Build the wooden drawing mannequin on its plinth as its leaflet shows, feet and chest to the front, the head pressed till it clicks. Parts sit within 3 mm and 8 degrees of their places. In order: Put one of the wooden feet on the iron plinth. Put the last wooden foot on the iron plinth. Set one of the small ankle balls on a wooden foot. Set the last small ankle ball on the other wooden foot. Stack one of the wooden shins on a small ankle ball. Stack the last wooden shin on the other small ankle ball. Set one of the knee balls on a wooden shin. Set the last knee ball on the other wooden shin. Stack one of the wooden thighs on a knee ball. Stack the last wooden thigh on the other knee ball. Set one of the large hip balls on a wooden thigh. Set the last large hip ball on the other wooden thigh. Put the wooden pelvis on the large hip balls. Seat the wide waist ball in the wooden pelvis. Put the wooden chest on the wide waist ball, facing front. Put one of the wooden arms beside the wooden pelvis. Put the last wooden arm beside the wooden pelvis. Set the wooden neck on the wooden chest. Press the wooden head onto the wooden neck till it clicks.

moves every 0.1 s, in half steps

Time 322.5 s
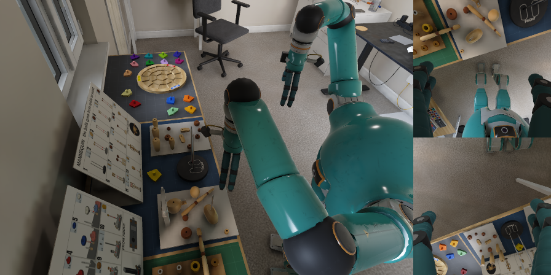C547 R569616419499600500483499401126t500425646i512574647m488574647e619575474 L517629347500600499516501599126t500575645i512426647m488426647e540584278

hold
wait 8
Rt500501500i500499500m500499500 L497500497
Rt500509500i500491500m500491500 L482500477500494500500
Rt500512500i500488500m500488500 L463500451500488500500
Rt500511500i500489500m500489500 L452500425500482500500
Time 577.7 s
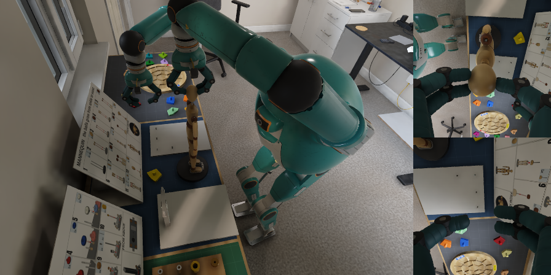C547 R443638421499600502402499482030t500476630i512522631m488523631e480582484 L489604393506600506402507481028t500524629i512479631m488479631e538558338

L500512500
L500508500
hold
hold
L499508498
L500512500e502498499
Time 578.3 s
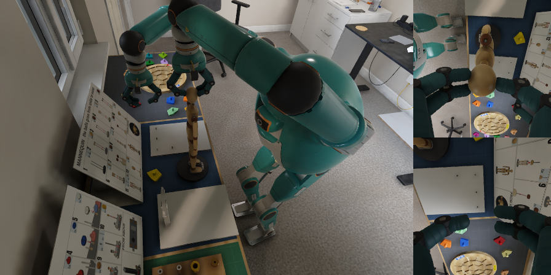C547 R443638421499600502402499482030t500476630i512522631m488523631e480582484 L489605393505600507402507481028t500524629i512479631m488479631e538559337

L500516500
L500514500
L499516498
L497518499
L498518501
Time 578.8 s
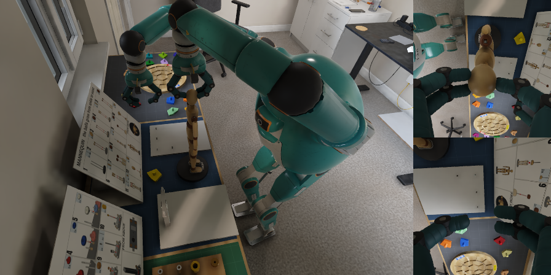C547 R443638421499600502402499482030t500476630i512522631m488523631e480582484 L489607393505600507402506481028t500524629i512479631m488479630e538559337

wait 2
L500506500
L500502500
L500498500
L500494500
hold
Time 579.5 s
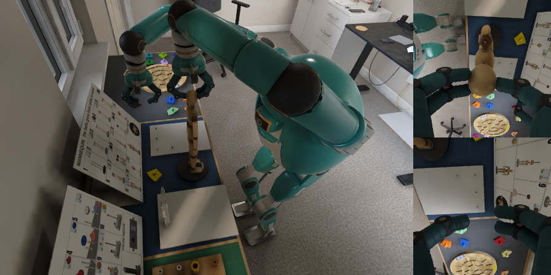C547 R443638421499600502402499482030t500476630i512522631m488523631e480582484 L489607393506600506402507481028t500524630i512479631m488479630e537559337

hold
hold
L500502500
L500504500
hold
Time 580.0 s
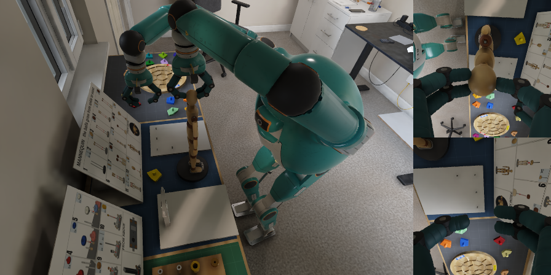C547 R443638421499600502402499482030t500476630i512522631m488523631e480582484 L489607393505600506402507481028t500524630i512479631m488479630e537559337

hold
L500502500t500491497i500508497m500509496
Lt500500501i500501500m500501500
Lt500502500i500499500m500498500
Lt500503500i500497500m500497500
Lt500504500i500496500m500496500
Lt500505500i500494500m500495500
Lt500502500
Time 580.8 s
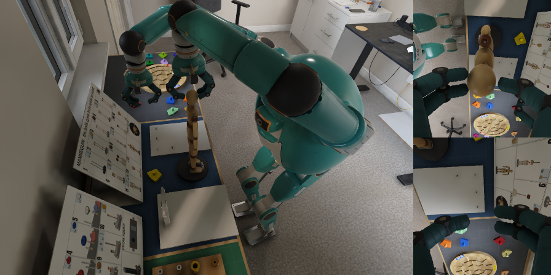C547 R443638421499600502402499482030t500476630i512522631m488523631e480582484 L489607393506600506402507481038t500529630i512474631m488474631e537559337

hold
hold
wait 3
L503498495
L504496488
L506494481
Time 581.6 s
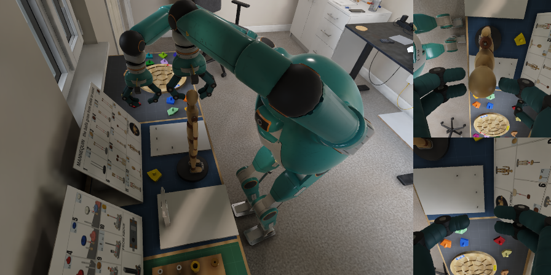C547 R443638421499600502402499482030t500476630i512522631m488523631e480582484 L489607392505600506402507481040t500529630i512472631m488473631e538559336

L510492473e515494480
L515490461e522492472
L518486452e525494462
L520482441e529498455
L524480431e536498450
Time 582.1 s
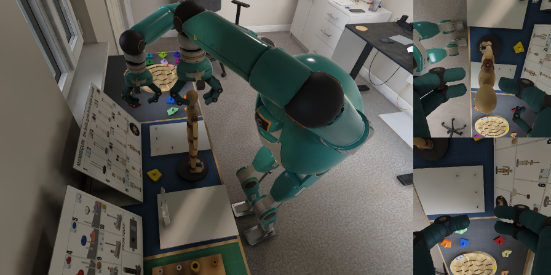C547 R443638421499600502402499482030t500476630i512522631m488523631e480582484 L493604381505600507402506481040t500529630i512472631m488473631e544558327

L527480428e538500450
L527478430e539500453
L522482438e534502462
L517486450e528504470
L510492472e516502484
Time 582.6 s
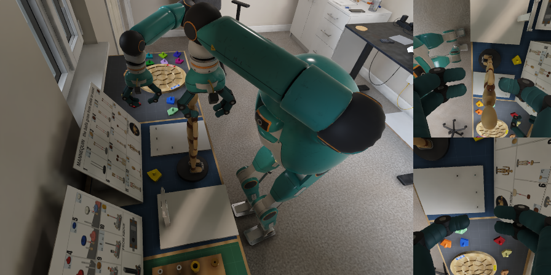C547 R443638421499600502402499482030t500476630i512522631m488523631e480582484 L500599363505600507402506481040t500529630i512472631m488473631e554558315

L503498491
hold
hold
hold
hold
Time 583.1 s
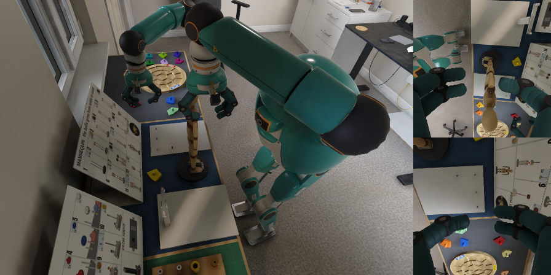C547 R443638421499600502402499482030t500476630i512522631m488523631e480582484 L500598362505600506402507481040t500529630i512472631m488473631e555558314

hold
hold
hold
hold
hold
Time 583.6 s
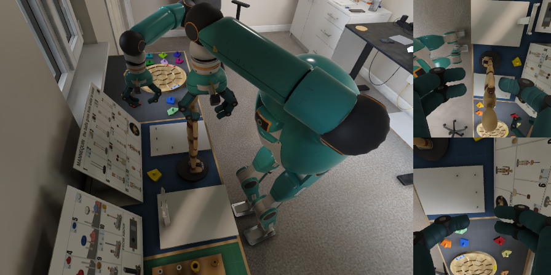C547 R443638421499600502402499482030t500476630i512522631m488523631e480582484 L500598362505600506402507481040t500529630i512472631m488473631e555558314

done
